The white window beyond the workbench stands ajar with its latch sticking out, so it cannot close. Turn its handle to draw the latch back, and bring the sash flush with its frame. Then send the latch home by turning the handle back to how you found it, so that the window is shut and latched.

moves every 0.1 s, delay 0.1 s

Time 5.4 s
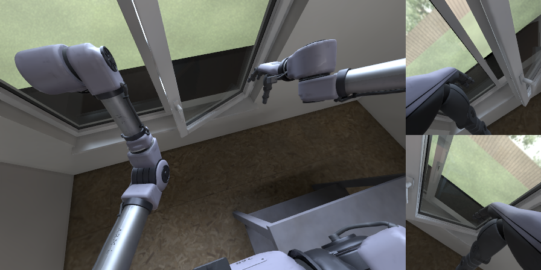C565 R552597349500600500472500596096t515488623i526605624m505606625r484606622l460602603e602503271 L427587330500600500527500404096t515512623i526395624m505394625r484394622l460398603e458602268

hold
B501503499
B504511495
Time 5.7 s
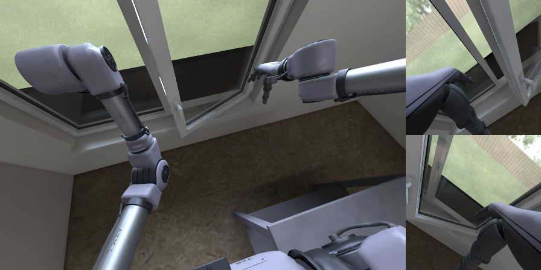C565 R552597349500600500472500596096t515488623i526605624m505606625r484606622l460602603e602503271 L427587330500600500527500404096t515512623i526395624m505394625r484394622l460398603e458602268

B508523490
B513535485
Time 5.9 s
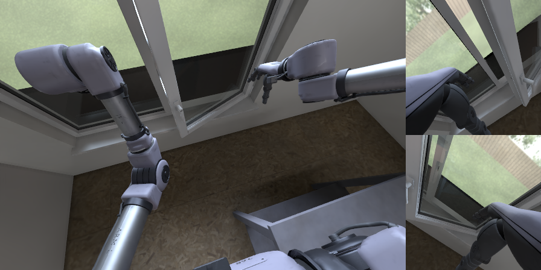C565 R552597349500600500472500596096t515488623i526605624m505606625r484606622l460602603e603503271 L428587330500600500527500404096t515512623i526395624m505394625r484394622l460398603e459602268

B516545481
B519553477
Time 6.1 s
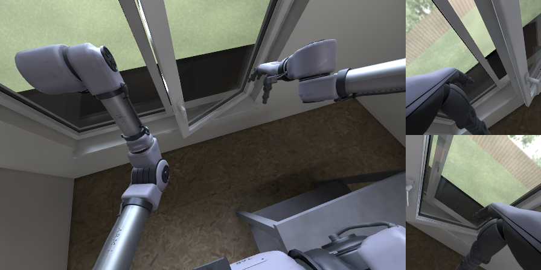C565 R552597349500600500472500596096t515488623i526605624m505606625r484606622l460602603e604503271 L427587330500600500527500404096t515512623i526395624m505394625r484394622l460398603e460602267

B521558475
B523562473
